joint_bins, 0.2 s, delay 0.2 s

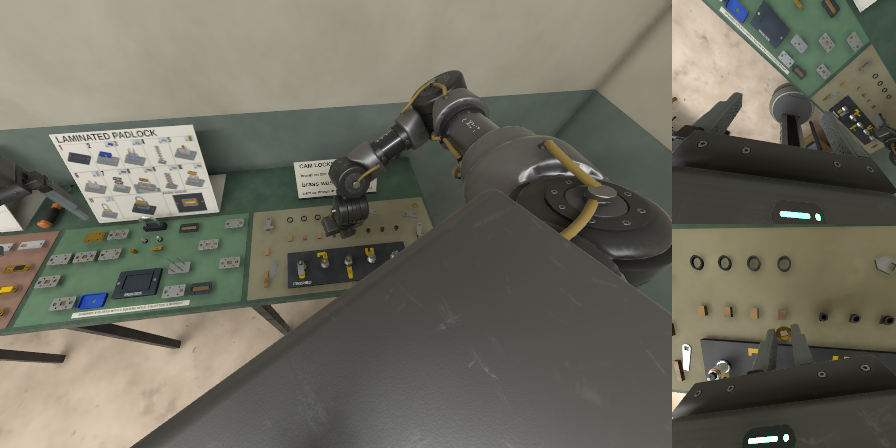R joints 74 41 -116 117 -57 -44 -6, 429 -280 67, 29 -4 -96, -24 -97 -3, 20. L joints 124 25 -121 96 -72 29 158, 549 229 406, 0 0 -100, 0 -100 0, 110. Torso joints 915. Head -36 58. Camera 107 -40 744, 43 -31 -85, -58 -81 0

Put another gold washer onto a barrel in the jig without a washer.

127 142 130 137 126 149 137 28 128 128 128 128 128 128 128 255 128 128 128
